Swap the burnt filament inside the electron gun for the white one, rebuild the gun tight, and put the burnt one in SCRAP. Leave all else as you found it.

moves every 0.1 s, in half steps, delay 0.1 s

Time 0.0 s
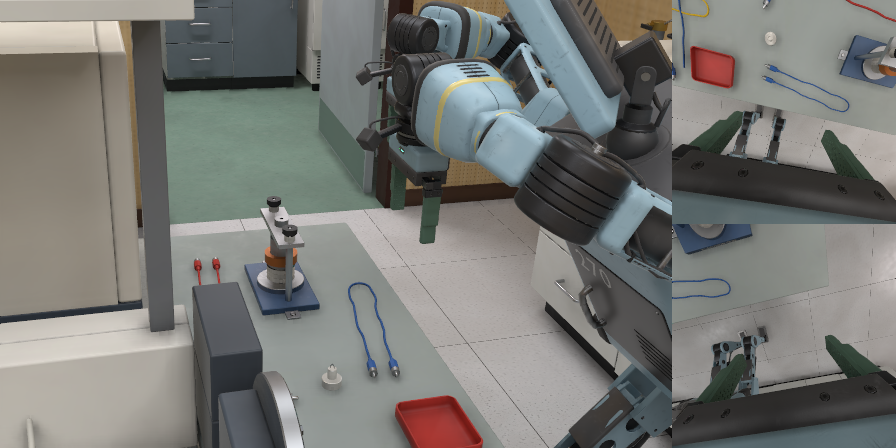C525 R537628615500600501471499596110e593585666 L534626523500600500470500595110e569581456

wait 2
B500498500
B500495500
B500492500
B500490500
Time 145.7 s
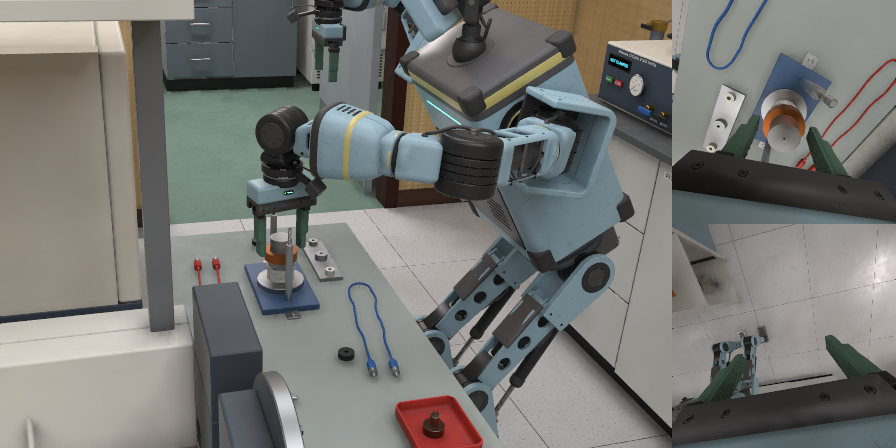C525 R497628752500600500470499595110e552586805 L483661568500600500420500440066e556607543

L500502500500392500500
L499500502500394500500
L500502500500394500500
L500502500502392501500e502490501
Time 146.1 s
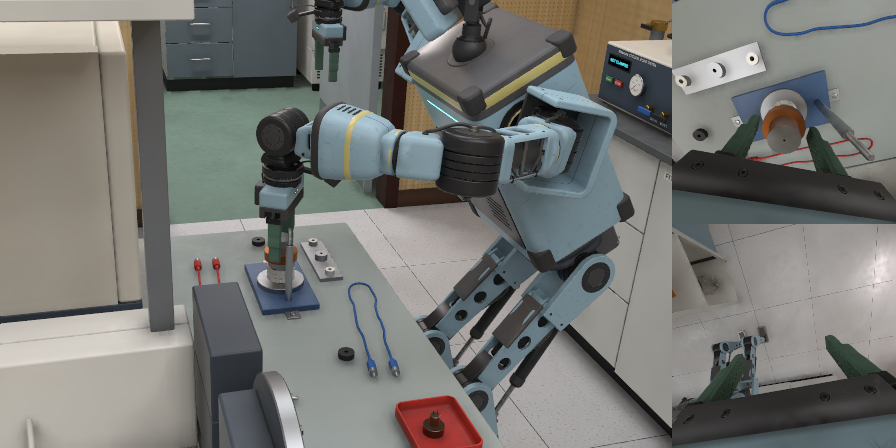C525 R497628752500600501470499595110e552586805 L483662568500600500488500401066e556606543

L500502500502392501500
L500502500500392500500
L500502500500394500500
L500502500500392500500
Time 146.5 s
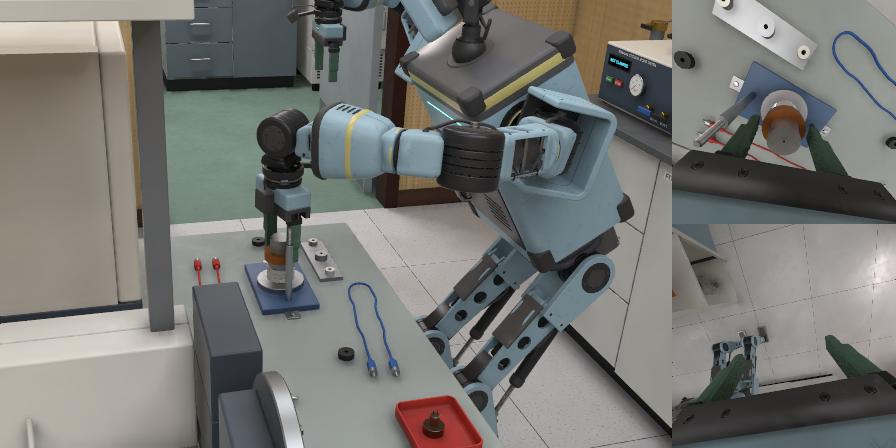C525 R497628752500600501470499595110e552586805 L483662568500600500563500423066e556605543

L500502500502392501500
L500500500502394501500e499492502
L500500500501392498500
L499500502501392498500
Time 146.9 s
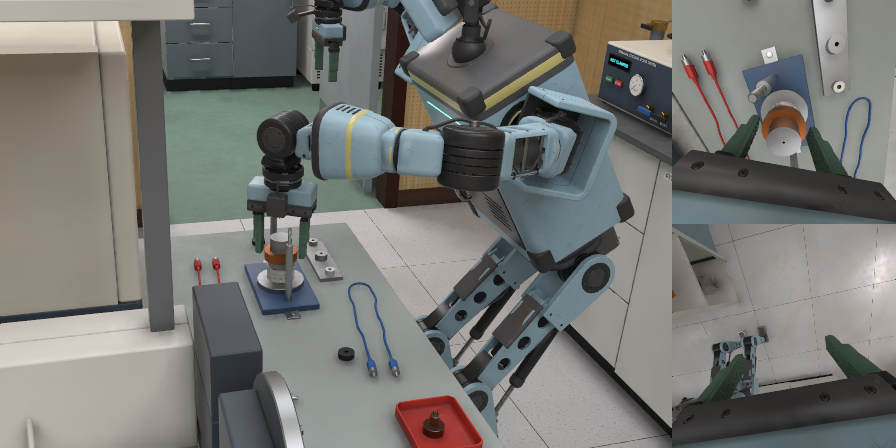C525 R497628752500600501470499595110e552586805 L483663568499600500600501492066e556604543

L502502501500392500500e498488503
L500500500500400500500
L500498500500436500500
L500500500500478500483
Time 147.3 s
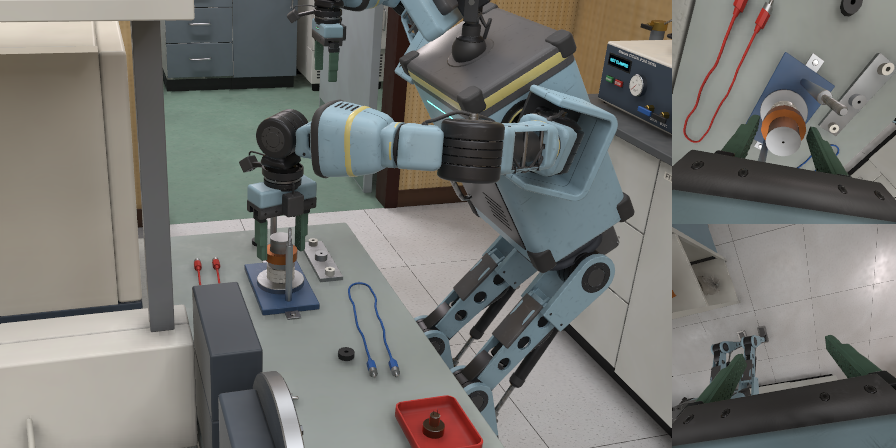C525 R497628752500600501470499595110e552586805 L483663568500600500576500565066e556602544

L500500500
hold
hold
hold
hold
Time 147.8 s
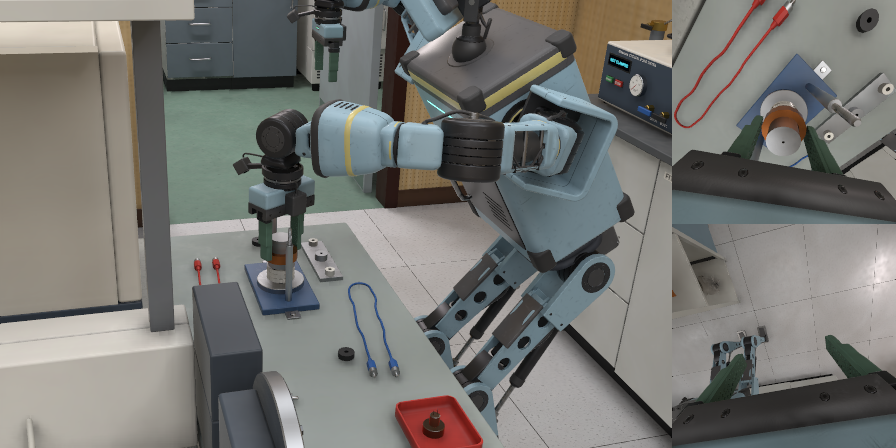C525 R497628752500600501470499595110e552586805 L483663568500600500570500572057e556602544

L500500500500548500500
L500502500500596500500
L500502500500616500500
L500502500500618500500e504504498
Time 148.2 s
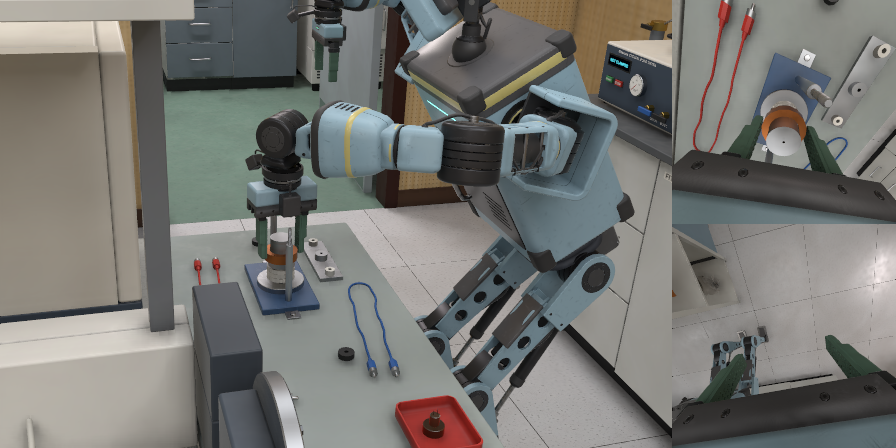C525 R497628752500600501470499595110e552586805 L483663568500600500594500534057e556603544

L500502500500616500500
L500502500500616500500
L500502500498618499500
L500502500498618499500
